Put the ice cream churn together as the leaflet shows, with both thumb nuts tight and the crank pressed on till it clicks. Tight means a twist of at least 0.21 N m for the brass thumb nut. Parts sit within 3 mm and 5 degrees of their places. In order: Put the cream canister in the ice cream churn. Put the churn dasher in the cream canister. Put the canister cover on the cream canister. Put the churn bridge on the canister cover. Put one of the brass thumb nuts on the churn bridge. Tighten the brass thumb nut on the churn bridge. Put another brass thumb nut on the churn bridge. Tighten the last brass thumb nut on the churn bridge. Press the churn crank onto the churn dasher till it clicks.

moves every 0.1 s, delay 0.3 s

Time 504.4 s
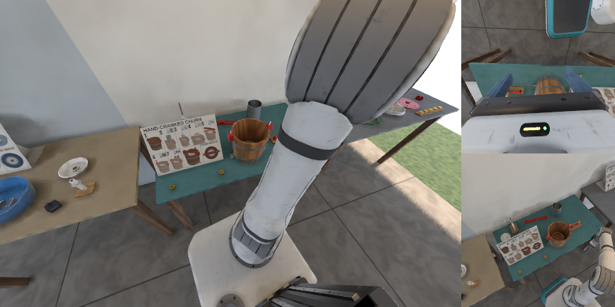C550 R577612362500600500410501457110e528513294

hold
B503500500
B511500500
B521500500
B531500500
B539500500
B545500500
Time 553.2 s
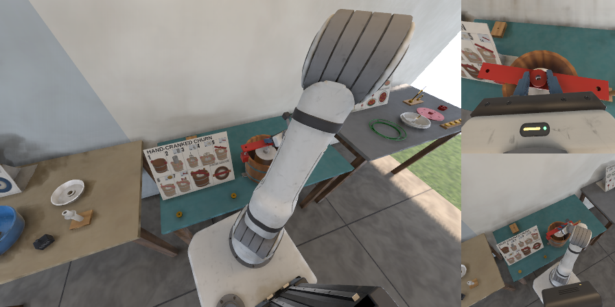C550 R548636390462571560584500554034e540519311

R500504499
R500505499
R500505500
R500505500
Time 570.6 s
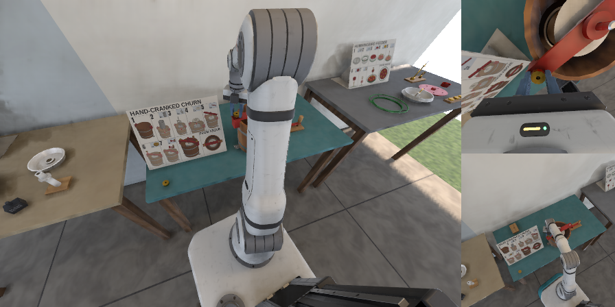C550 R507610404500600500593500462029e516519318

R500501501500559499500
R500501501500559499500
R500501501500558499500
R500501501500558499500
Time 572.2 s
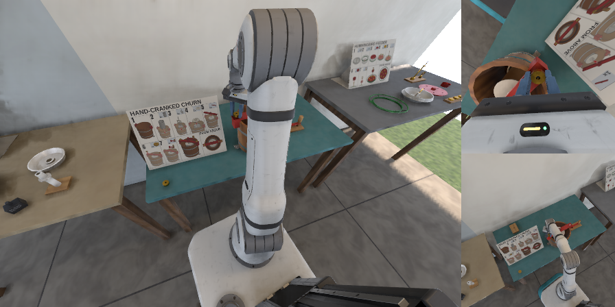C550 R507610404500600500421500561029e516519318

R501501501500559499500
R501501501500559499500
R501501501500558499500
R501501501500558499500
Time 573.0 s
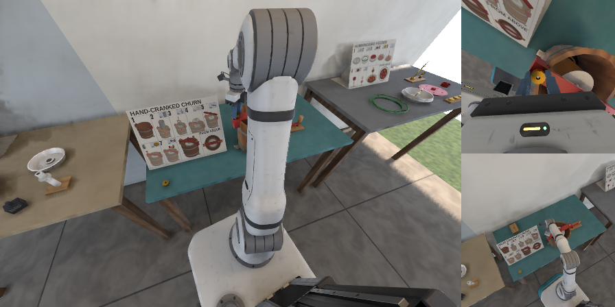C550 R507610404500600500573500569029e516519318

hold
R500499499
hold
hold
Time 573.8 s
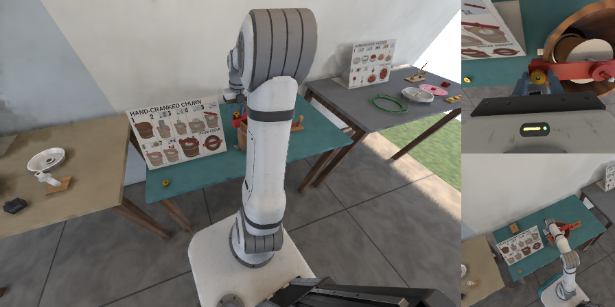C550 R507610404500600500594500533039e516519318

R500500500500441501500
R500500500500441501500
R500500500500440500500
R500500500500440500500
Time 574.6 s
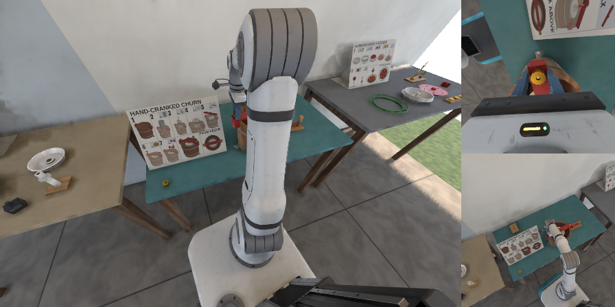C550 R507610404500600500457500590039e516519317

R500499500499441501500
R500500500500441500500
R500500499500441500500
R500500500500441500500
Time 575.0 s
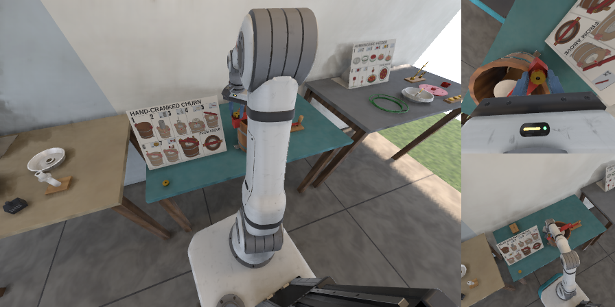C550 R507610404500600500403500523039e516519317

R500500501500441501500
R500500500500440501500
R501500499500440500500
R500500500500441500500
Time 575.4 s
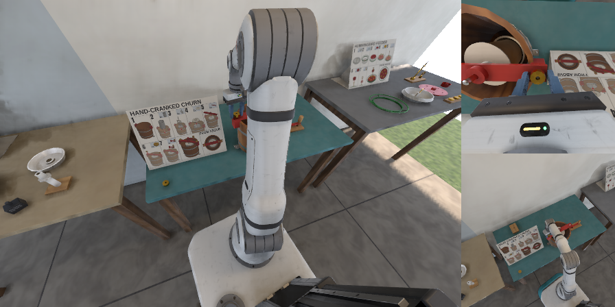C550 R507610404500600500420500440039e516519317

R500499500500441500500
R500499500500440500500
R500500500500440501500
R500500500500441501500
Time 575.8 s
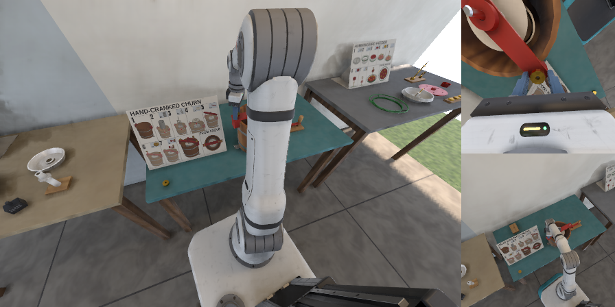C550 R507610404500600500496500400039e516519317

R500500500500441501500
R500499500500441500500
R500500500500445500461
R500500500500465500500
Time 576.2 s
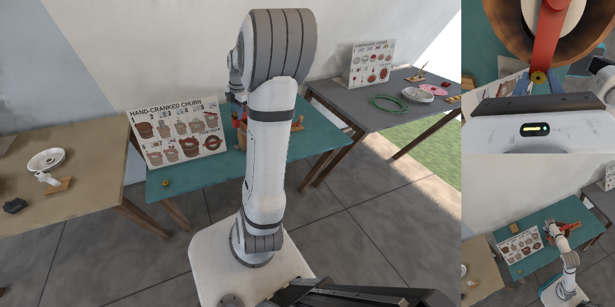C550 R507610404500600500575500434039e516519318

R500500500500487501500
hold
R500500500500504500500
R500500500501525500500
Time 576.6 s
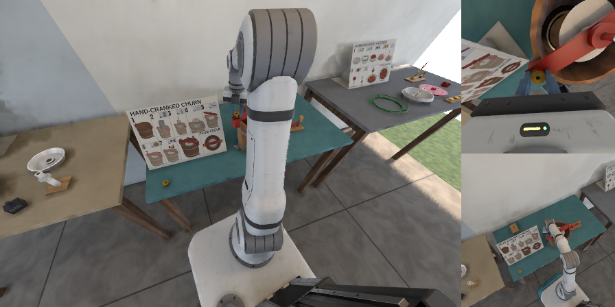C550 R507610404500600500598500482029e516519318

R500500500501547500500
R500500500500557500500
R500500500500559500500
R500500500500560499500
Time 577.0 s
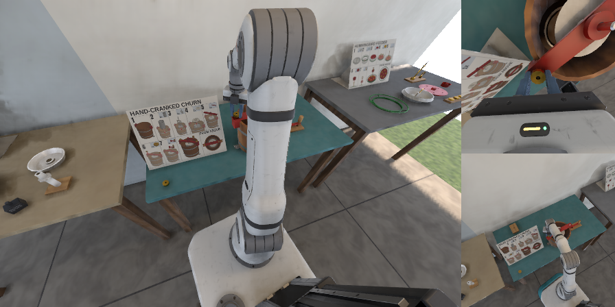C550 R507610404500600500586500448029e516519317

R500500500500560499500
R500500500500559500500
R500500499500559500500
R500500499499560500500
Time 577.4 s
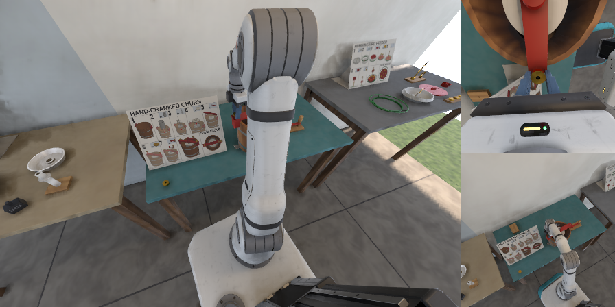C550 R507610404500600500514500401029e516519317

R500500499499560500500
R500500499500559499500
R500500499500559500500
R500500499500560500500
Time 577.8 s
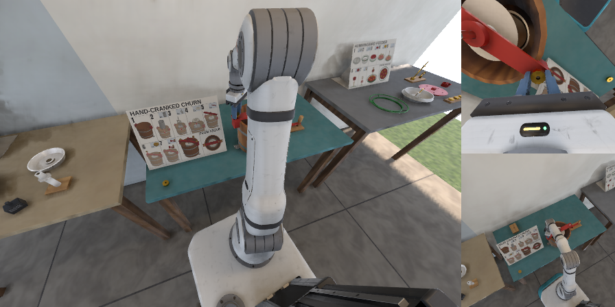C550 R507610404500600500432500426029e516519317

R500500499499560500500
R500500499499559500500
R500500499500559500500
R500500499500560499500
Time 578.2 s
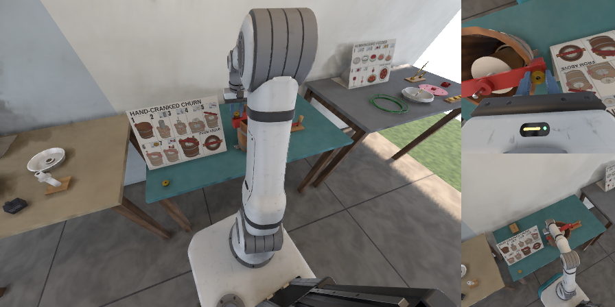C550 R507610404500600500400500506029e516519317

R499500499500560499500
R499500499500559500500
R499500499500559500500
R499500499500560500500
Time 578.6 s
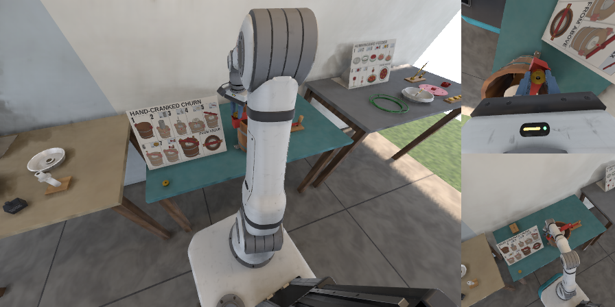C550 R507610404500600500441500581029e516519317

R499500499500560500500
R499500499500559500500
R499500499500559500500
R499500500500560500500
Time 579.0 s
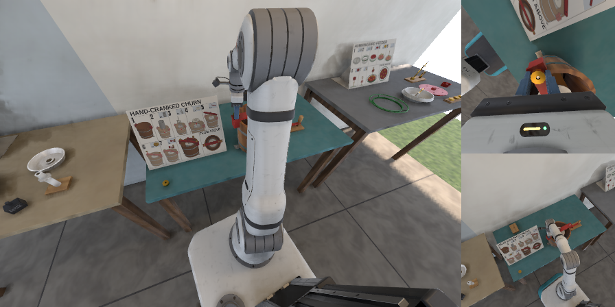C550 R507610404500600500526500597029e516519317

R499500500500556500510
R499500500500535500500
hold
hold
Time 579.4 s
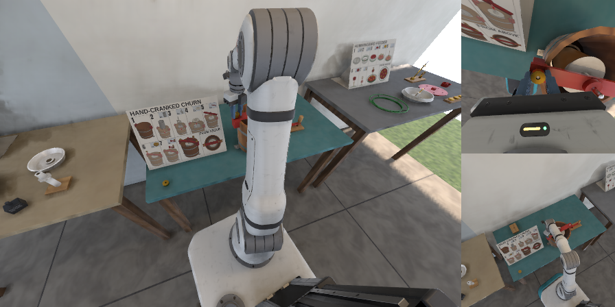C550 R507610404500600500590500543029e516519317

R501500500500500500500
hold
hold
hold
R499499499500475500500
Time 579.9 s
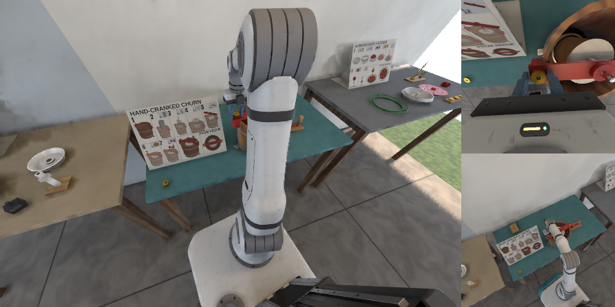C550 R507610404500600500594500533039e516519317

R499499499500451500500
R499500500500441500500
R500500500500441500500
R500500500500441500500
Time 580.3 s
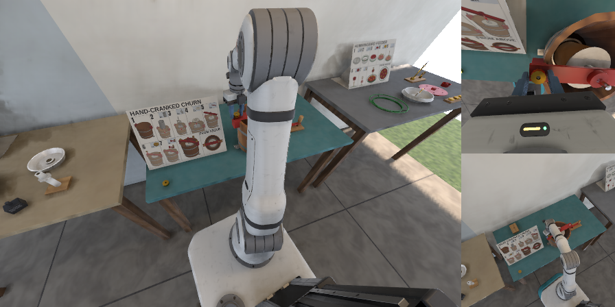C550 R507610404500600500577500564039e516519317

R500500500500441500500
R500500500499440500500
R501500500499440501500
R501499500500441501500
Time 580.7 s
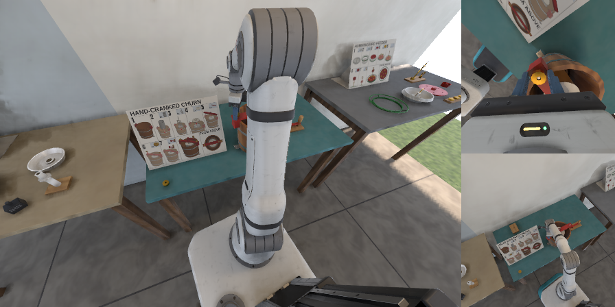C550 R507610404500600501500499600039e516519317

R500499500500441501500
R499500500500440500500
R500501500500440500500
R500500499500441500500
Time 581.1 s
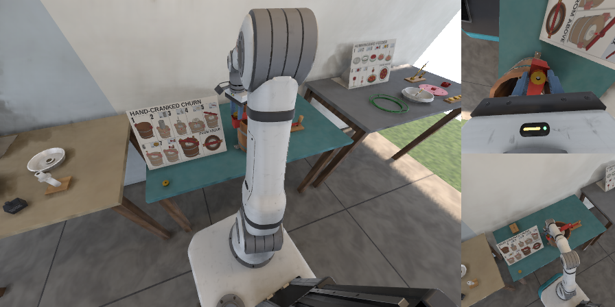C550 R507610404500600500422500563039e516519317

R500499499500441500500
R500499500500441500500
R500500500500441501500
R500500500500440501500
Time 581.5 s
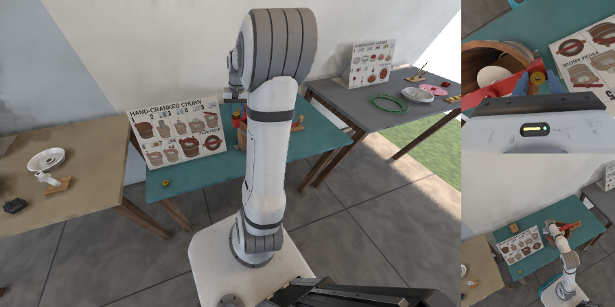C550 R507610403500600500402500479039e516519317

R500500500500440500500
R500500500500441500500
R500500500500441500500
R501500500500441500500
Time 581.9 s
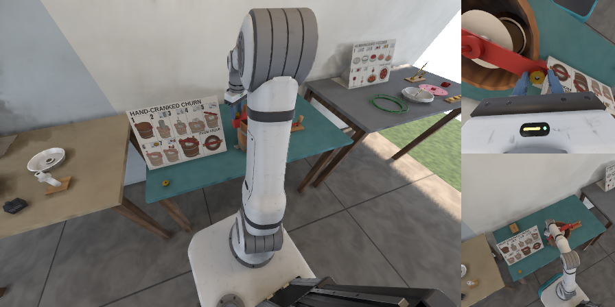C550 R507610404500600500454500411039e516519317

R500500500500441500500
R500500500500440501500
R500499500500440501500
R500499500500441500500
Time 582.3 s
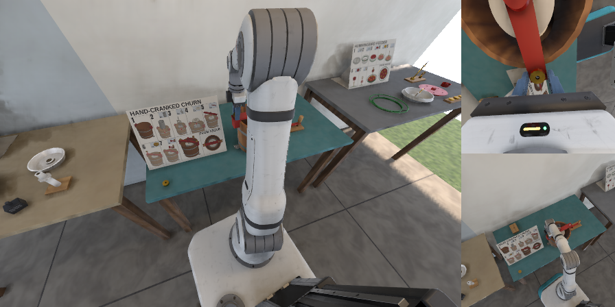C550 R507610404500600500539500408039e516519317

R500500500500445500461
R500500500500465500500
hold
hold
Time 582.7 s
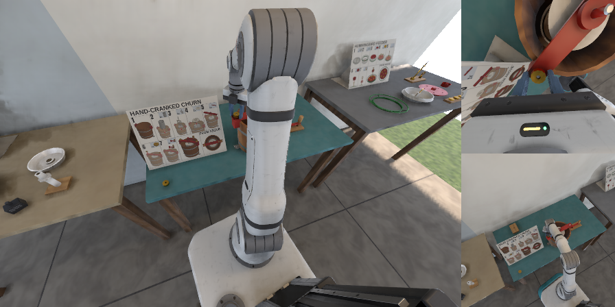C550 R507610404500600500596500471038e516519318

R499500500500504501500
R499500500500524500500
R499500500500547500500
R499500500500558500500
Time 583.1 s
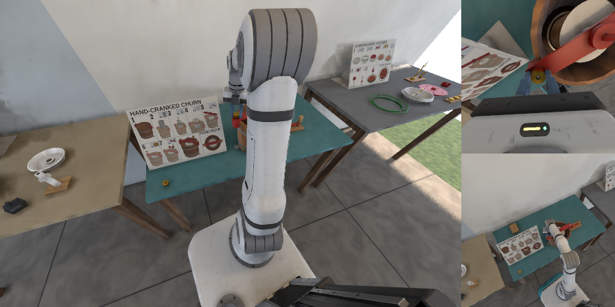C550 R507610404500600500598500480028e516519318

R499500500500560500500
R500500500500560499500
R500500500500559499500
R500500499500559499500
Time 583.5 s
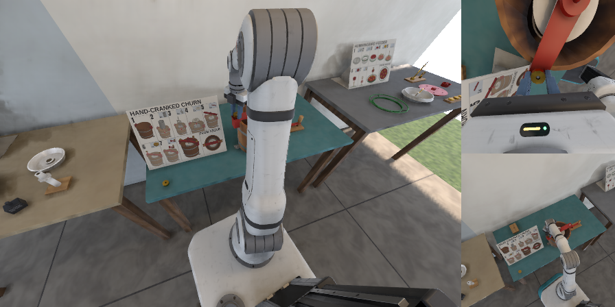C550 R507611404500600500556500417028e516519318

R500500499500560499500
R500500499500560499500
R500500499500559499500
R500500498500559500500
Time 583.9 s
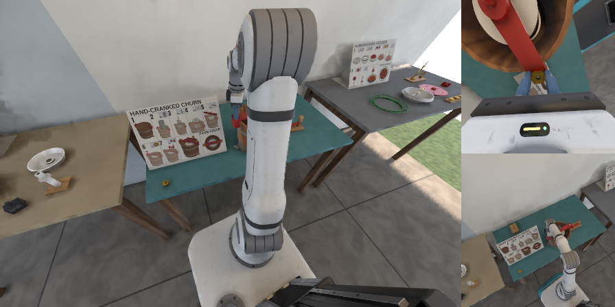C550 R507611404500600500471500404028e516519317

R500500498500559500500
R500500498500560500500
R499500498499560500500
R499500498499559500500
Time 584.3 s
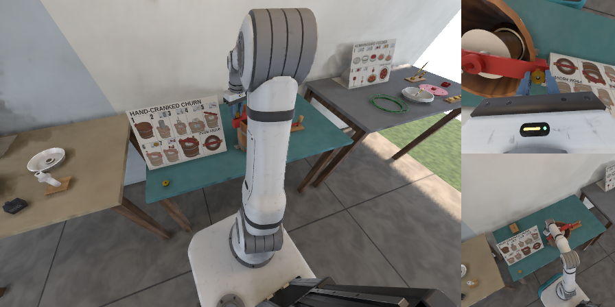C550 R507611404500600501408500462028e516519317

R499500498499559499500
R499500498499560499500
R499500498500560500500
R498500498500559500500
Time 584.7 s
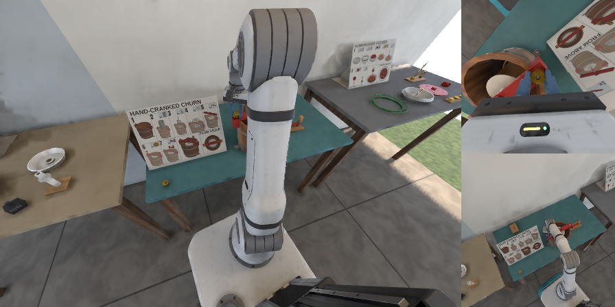C550 R507611404500600500412500548028e516519317

R498500498500559500500
R498500499500560500500
R498500499499560500500
R498500499500559500500
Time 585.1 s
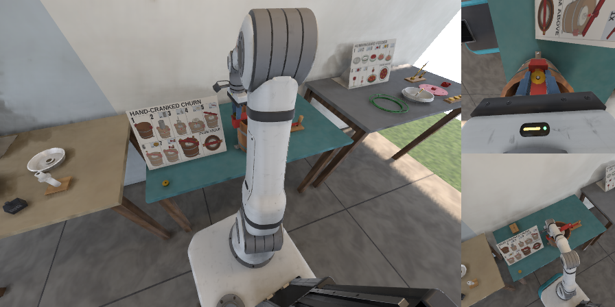C550 R507611404500600500481500598028e515519317

R498500499500559500500
R498500499500559500500
R498500500500556500511
R498500500500535500500
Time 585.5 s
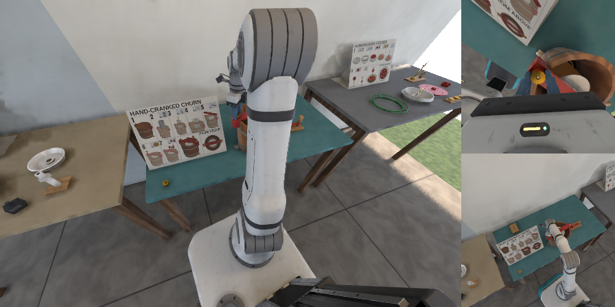C550 R507611404500600500564500577028e516519317

R499500500500513500500
hold
R501499499500496500500
R500499500500477500500
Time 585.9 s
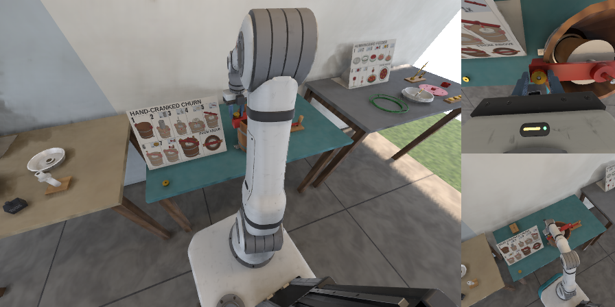C550 R507611404500600500594500533039e516519317

R500500500500457500500
R500500500500447500500
R500500500500445500500
R500500500500445500500
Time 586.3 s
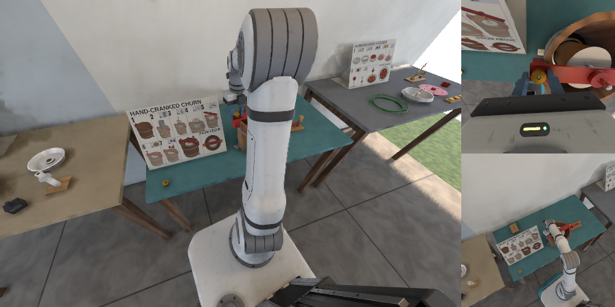C550 R507611404500600500579500561039e516519317

R500500500500446500500
R500500500499446500500
R500500500499445500500
R500500500500445501500
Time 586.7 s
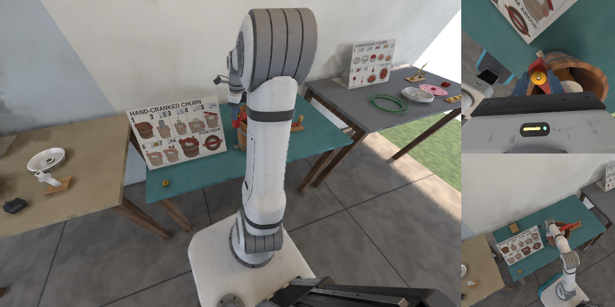C550 R507611404500600500509500600039e516519317

R500499499500446501500
R501499499500446500500
R500500500500445500500
R500500500500445501500
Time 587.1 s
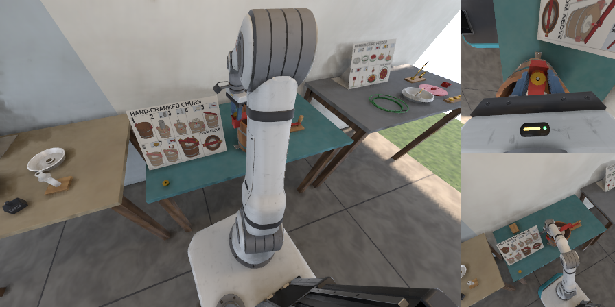C550 R507611404500600500434500575039e516519317

R500500500500446501500
R500500500500446500500
R500500500500445500500
R500500500500445500500
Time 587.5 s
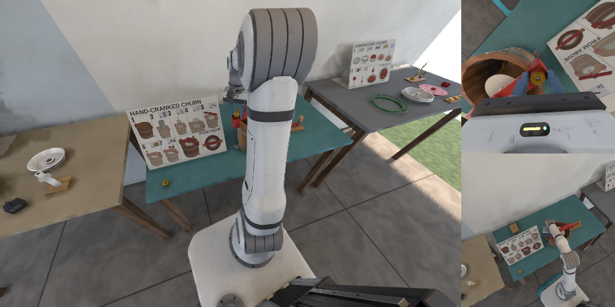C550 R507611404500600500400500504039e516519317

R500500500500449500461
R500500500500468500500
hold
hold
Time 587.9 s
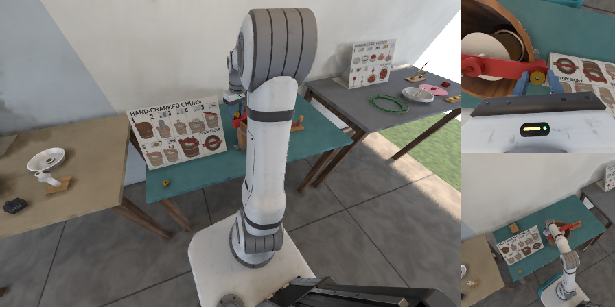C550 R507611404500600500428500431039e516519317

R499499499500500500500
hold
hold
hold
R499499499500523500500
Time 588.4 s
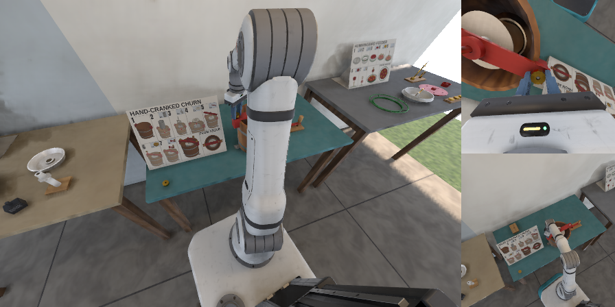C550 R507611404500600500435500424029e516519317

R499499499500546500500
R499500499500555500500
R499500499500556499500
R499500499500557499500
R499500499500555500500
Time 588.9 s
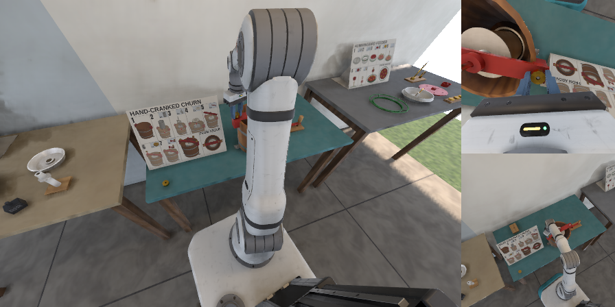C550 R507611404500600500410500457029e516519317

R499499499500548500500
R499499499500541500500
R499500499500538500500
R499500499500538500500
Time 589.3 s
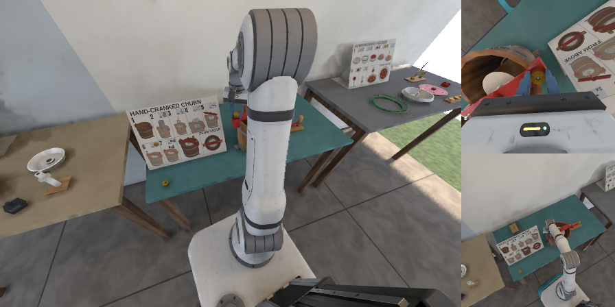C550 R507611404500600500406500535029e516519317

R499500499500538500500
R499500499500537500500
R499500499500537500500
R499500499499537500500
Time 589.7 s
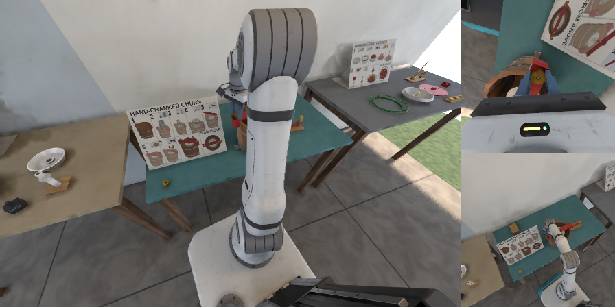C550 R507611404500600500439500579029e516519317

R499500499499537500500
R499500499500536500500
R499500499500528500500
R500500500500500500500
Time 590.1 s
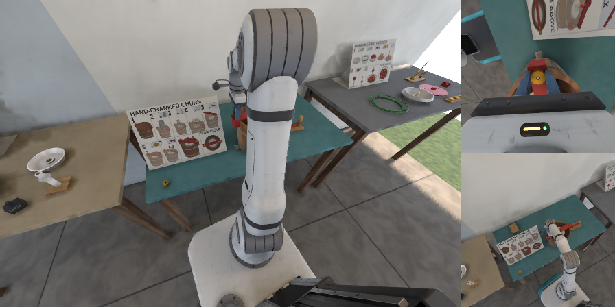C550 R507611404500600500488500599029e516519318

hold
hold
hold
hold
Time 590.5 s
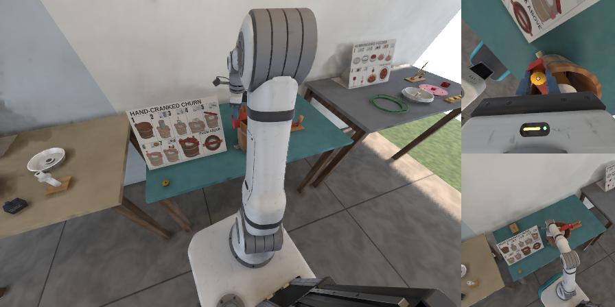C550 R507611404500600501508499600029e516519318

R500500500500500500515
hold
hold
hold
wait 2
